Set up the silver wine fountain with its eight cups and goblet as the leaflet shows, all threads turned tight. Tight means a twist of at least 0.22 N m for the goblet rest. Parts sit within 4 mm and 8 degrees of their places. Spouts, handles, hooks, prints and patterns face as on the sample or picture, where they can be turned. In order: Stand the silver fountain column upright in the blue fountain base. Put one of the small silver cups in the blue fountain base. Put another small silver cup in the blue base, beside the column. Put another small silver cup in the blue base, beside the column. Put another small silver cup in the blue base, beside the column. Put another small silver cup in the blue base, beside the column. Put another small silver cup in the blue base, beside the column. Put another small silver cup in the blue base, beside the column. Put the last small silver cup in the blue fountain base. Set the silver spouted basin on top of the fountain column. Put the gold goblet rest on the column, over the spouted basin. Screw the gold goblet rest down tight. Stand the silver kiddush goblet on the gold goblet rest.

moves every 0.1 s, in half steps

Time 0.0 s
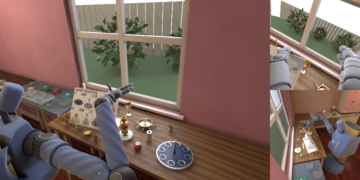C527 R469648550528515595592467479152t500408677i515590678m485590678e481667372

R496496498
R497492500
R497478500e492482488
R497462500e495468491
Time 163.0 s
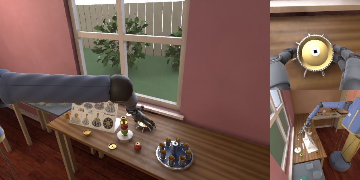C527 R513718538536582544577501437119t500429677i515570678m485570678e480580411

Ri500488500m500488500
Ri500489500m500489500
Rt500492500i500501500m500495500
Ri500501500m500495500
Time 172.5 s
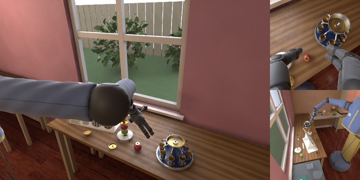C527 R512682471540590517542499409077t500447677i515547678m485547678e479564355

R390510527494468514500t500504500i500498500m500498500e507494519
R390512530493470513500t500508499i500495499m500495499
R390512530491470511500t500501500i500499500m500500499
R392512534491470511500t500501500i500502500m500502500
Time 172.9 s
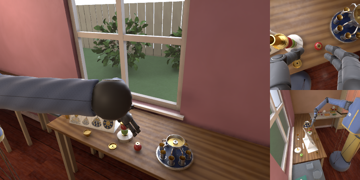C527 R486685478527594520563499423066t500454676i515542677m485542678e481563362

R394510537493470510500
R396510541493470510500e510500563
R397510543491472511500i500501500e511496575
R397510545490472510500e508496586
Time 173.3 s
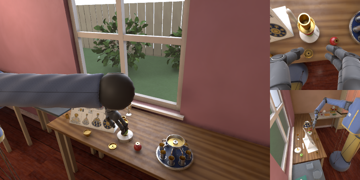C527 R467688485518596520577499436070t500453677i515545678m485545678e482563376

R397508548490472507500
R400510548490472507500
R398508550488472508500
R398510547488472508500e493502606
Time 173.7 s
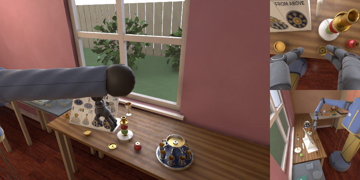C527 R444690496508599514589499455070t500453677i515546678m485546678e483563397

R397512545489472505500e489504613
R398512547490474504500e481506611
R397514548490474504500e477510615
R400518545489474505500e471510615
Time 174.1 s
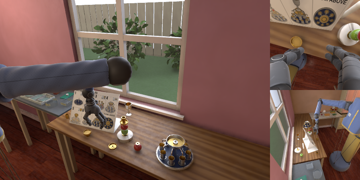C527 R423694506503600507596500474070t500453677i515546678m485546678e479564422

R405532543489474503500
R417544537490478501500
R440550527493484501500
R464548515497490503500
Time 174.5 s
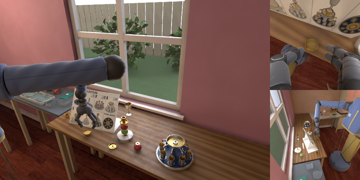C527 R407701513501600500599499488070t500453677i515546678m485546678e471569444

R484534504
R494520500
R499508499501500499500
hold
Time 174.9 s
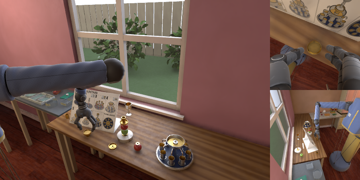C527 R404708514500600500600500491070t500453677i515546678m485546678e470573446

hold
hold
hold
R499498499
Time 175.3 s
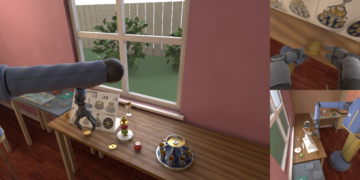C527 R404708515500600500600500491070t500453677i515546678m485546678e470573446

R500500497
hold
hold
hold
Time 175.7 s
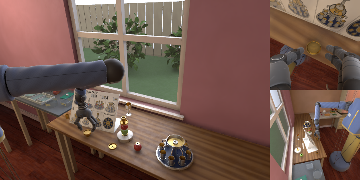C527 R405709514500600500600500491070t500453677i515546678m485546678e470573446

R494510500
R492524500500502500500
R494532500
R497530500
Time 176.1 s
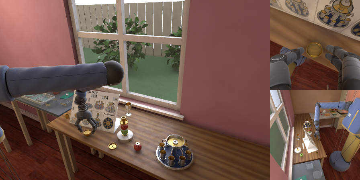C527 R404714514500600500600500490070t500453677i515546678m485546678e469576447

R497522497
R497512497
hold
R497500500
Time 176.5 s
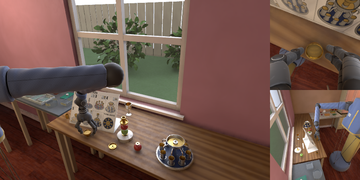C527 R404717514500600500600500490070t500453677i515546678m485546678e469579447

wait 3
Rt500505500i500495500m500495500
hold
Rt500505500i500495500m500495500
Rt500505500i500495500m500495500
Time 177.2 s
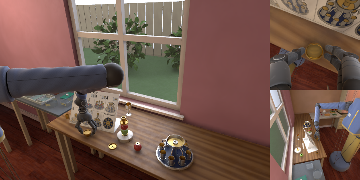C527 R404717514500600500600500490062t500457677i515541678m485541678e469579447

Rt500505500i500495500m500495500
Rt500501500i500495500m500495500
Rt500499500i500495500m500495500
Ri500495500m500495500
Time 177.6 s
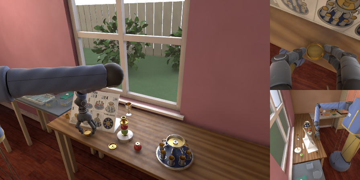C527 R404717514500600500600500490054t500460677i515536678m485536678e469579447

Ri500495500m500495500
Ri500495500m500495500
Rt500504499i500499499m500498499
Rt500511498i500496499m500495498
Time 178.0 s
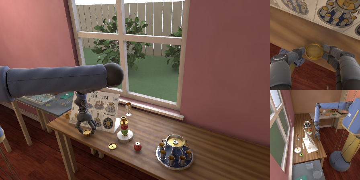C527 R404717514500600500600500490052t500459677i515533678m485533678e469579447

Rt500517497i500492498m500491498
Rt500516497i500490498m500490498
Ri500488497m500488497
Rt500515497m500487497
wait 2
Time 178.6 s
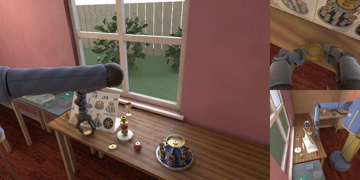C527 R404717514500600500600500490049t500462676i515533678m485533678e469579447

R499478499
R504458496e507474487
R526438487500504500500e516458468
R547432474500510500500e528454440
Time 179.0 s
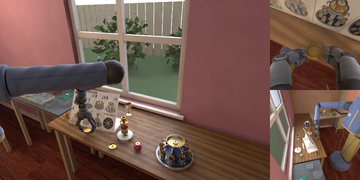C527 R406710513500600500599500489049t500462677i515533678m485533678e471574444

R570438464500514500500e535460417
R585446458499516501500e532464412
R592458454497518500500
R593462453497518500500
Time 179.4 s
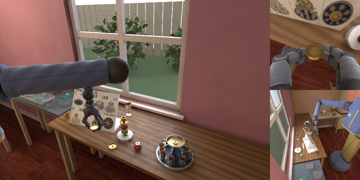C527 R423699505499600500598501478049t500462677i515533678m485533678e478566426

R593464453500518500500
R592464452500518500500
R593464453499518499500e515482408
R593466456499518499500e509482420
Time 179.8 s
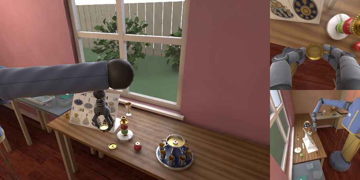C527 R443692495499600500594501466049t500462677i515533678m485533678e482562405

R596468459499518499500e506486425
R597468460499518499500e505488427
R597468463499518499500e503486434
R599470464499516499500
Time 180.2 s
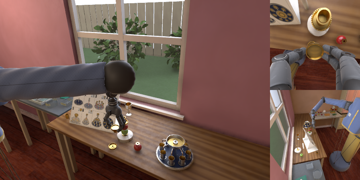C527 R464686486499600500589501454049t500462677i515533678m485533678e483558390

R600468466500516497500
R600470466501516499500
R601470467501516499500
R601468470500516497500e498492469
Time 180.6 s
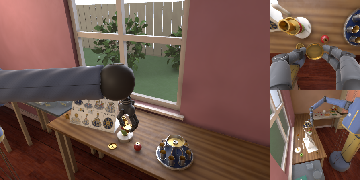C527 R486681479499600501583501444049t500462677i515533678m485533678e482558378

R600468472500516497500e498490477
R601470473500518497500e498492486
R601470473500516497500
R603470472500516497500
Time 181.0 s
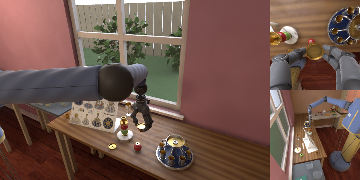C527 R508675473499600501575501434049t500462677i515533678m485533678e482556374

R601470470500516497500
R601474470500518497500
R603474472500516497500e502496520
R603478472500516497500e503496530
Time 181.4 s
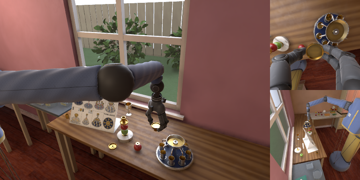C527 R530670467499600502567502426049t500462677i515533678m485533678e482555374

R603486472499516499500e503498538
R600498472499516499500e504510554
R588516480497514500500e504516565
R570534483497510500500
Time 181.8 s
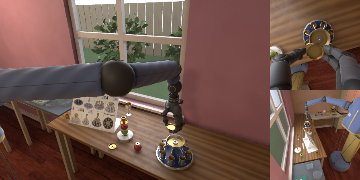C527 R551671462498600501558502418049t500462677i515533678m485533678e483555382

R538548491497506500500
R514548495
R499536499
R496518498
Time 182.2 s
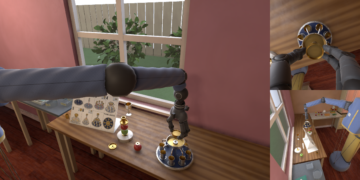C527 R557681460497600500555501417049t500462677i515533678m485533678e483560389

R496504501
R496500501
hold
hold
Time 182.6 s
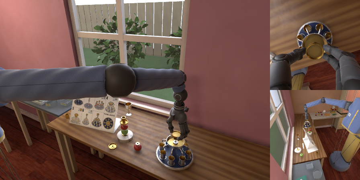C527 R557682461498600500556501417049t500462677i515533678m485533678e483561389

hold
hold
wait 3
R493494498
hold
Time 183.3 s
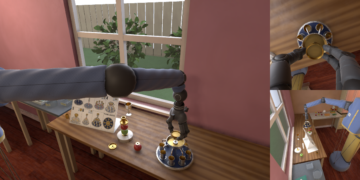C527 R557682461498600500556501417049t500462677i515533678m485533678e483561389

hold
hold
R496504501496500501500
R494512503494502503500
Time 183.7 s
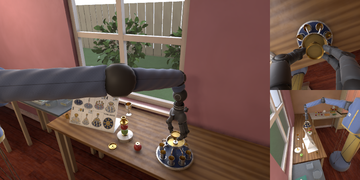C527 R556683461497600498556500417049t500462677i515533678m485533678e483561390

R494518503494502503500
R494520497
R496516498
R497514497
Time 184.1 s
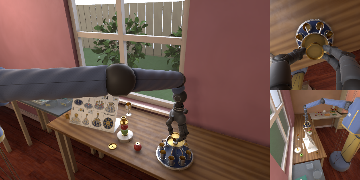C527 R556686461496600497555499416048t500462676i515533677m485533678e483563394

R497516497
R497518497
hold
hold
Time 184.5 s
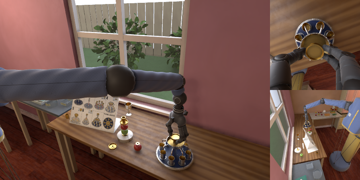C527 R556689461496600496555499416048t500462676i515532677m485532678e483564395

hold
hold
Rt500515496i500493498m500494498
hold
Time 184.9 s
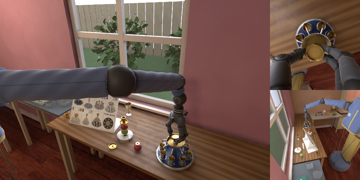C527 R556689461496600497555500416043t500463676i515528676m485528677e483564395

R499492496
hold
hold
hold
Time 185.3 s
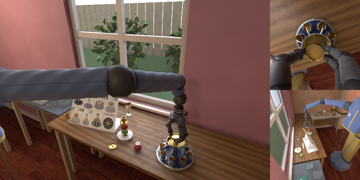C527 R556689461496600497555500416042t500463676i515528676m485528677e483564395

hold
hold
hold
hold
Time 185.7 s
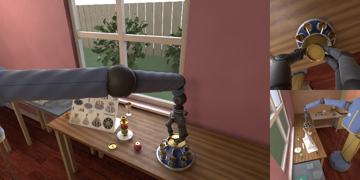C527 R556689461496600497555500416041t500464676i515528676m485528677e483564395

hold
R497492494504500502500
R499492493510500505500
R502492490514500509500t500514497i500492499m500491499
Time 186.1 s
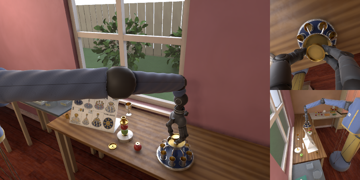C527 R556689461494600501555505417040t500465676i515527676m485528677e483564393

R503492489517500512500i500493499
R502494490517500512500
R502496490515500510500m500493498
R500498492510500507500
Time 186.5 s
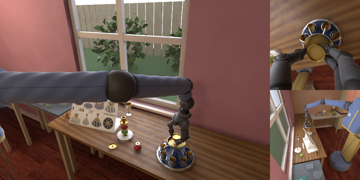C527 R557689460485598512554519418036t500466676i515525676m485525677e483567390

R499498493506500503500
R499500496
R497502494
hold
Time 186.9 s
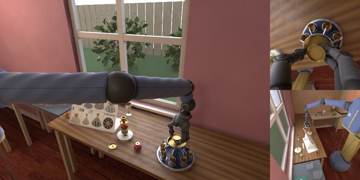C527 R557690460484598514554520419035t500467676i515525676m485524677e483568389

hold
hold
R497496497t500506499i500497500m500498500
Rt500499500i500499500m500499500
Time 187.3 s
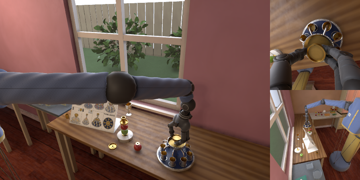C527 R557690460484598514554520419036t500466676i515525677m485524677e483568389

Rt500498500i500501500m500502500
Rt500497500i500503500m500503500
Rt500497500i500505500m500504500
R496494498t500493500i500511500m500513500
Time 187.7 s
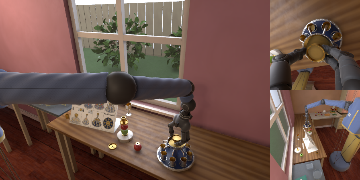C527 R557690460485598514554520418043t500462676i515529677m485528677e483568389

Rt500491500i500513501m500515501
Rt500494500i500512501
Rt500498501
hold
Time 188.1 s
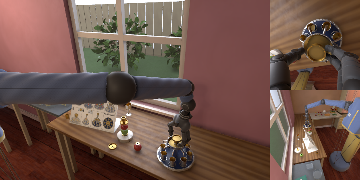C527 R557690460485598514554520418063t500456677i515542678m485542678e483568389

hold
hold
R496494498499500499500
R496494498496500496500
R496490498493500493500
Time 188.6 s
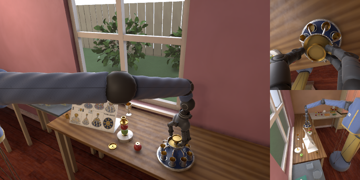C527 R557690460487598512555517418063t500456677i515542678m485542678e483567389

R496488498489500488500
R499486499488500484500
R497486497488498484500
R497488497488498487500
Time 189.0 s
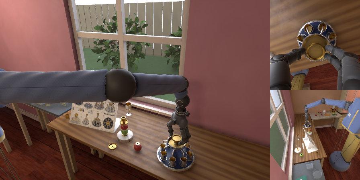C527 R558688459496600504556505418063t500456677i515542678m485542678e483565387

R497490497490500490500
R496494498494500494500
R497496497
hold
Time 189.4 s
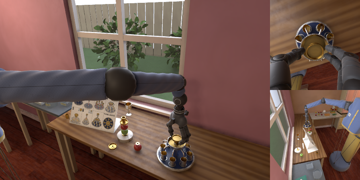C527 R558687459500600500556500417063t500456677i515542678m485542678e483563388

hold
hold
R494494500499504499500t500506499i500495500m500495500
R496494498499508499500
R497496500500510500500t500505500m500495500
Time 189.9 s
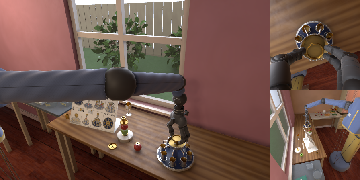C527 R558687459500600499553499415056t500460676i515539678m485538678e483563388

R497498500500510500500t500501500i500495500m500495500
R496498498500514500500t500499500i500495500m500495500
R496496498501520499500t500499500m500495500
R496496498501534499500t500501500i500501500m500499500
